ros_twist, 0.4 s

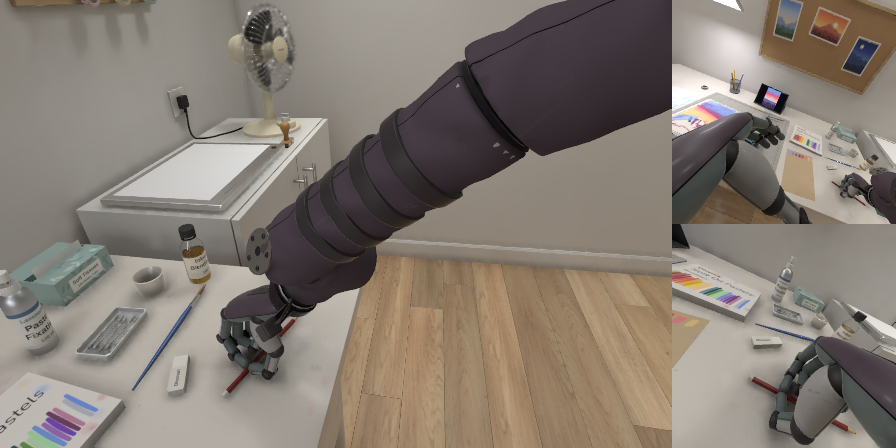R 758 -215 736, 14 15 -98, 95 -32 8, 0, tips 17 32 121, 18 49 122, 7 35 76, -9 32 66, -22 32 60. L 521 119 1059, 37 -71 -60, -87 -49 4, 114, tips 15 24 137, 21 -109 141, 4 -109 141, -13 -110 136, -28 -111 118. Camera 523 123 1194, 22 -84 -50, -97 -22 -6

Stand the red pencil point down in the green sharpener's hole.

right_twist: {linear: {x: 0.001, y: -0.001, z: 0.063}, angular: {x: 0.00, y: 0.00, z: 0.00}}
right_gripper: {position: 0.000}
right_thumb: {thumb_x: 0.001, thumb_y: -0.001, thumb_z: -0.001}
right_index: {index_x: 0.001, index_y: 0.003, index_z: 0.004}
right_middle: {middle_x: 0.000, middle_y: 0.000, middle_z: -0.013}
right_ring: {ring_x: 0.000, ring_y: 0.005, ring_z: -0.011}
right_little: {little_x: 0.000, little_y: 0.006, little_z: -0.010}
left_twist: {linear: {x: 0.000, y: 0.000, z: 0.000}, angular: {x: 0.00, y: 0.00, z: 0.00}}
left_gripper: {position: 0.114}
left_thumb: {thumb_x: 0.000, thumb_y: 0.000, thumb_z: 0.000}
left_index: {index_x: 0.000, index_y: 0.000, index_z: 0.000}
left_middle: {middle_x: 0.000, middle_y: 0.000, middle_z: 0.000}
left_ring: {ring_x: 0.000, ring_y: 0.000, ring_z: 0.000}
left_little: {little_x: 0.000, little_y: 0.000, little_z: 0.000}
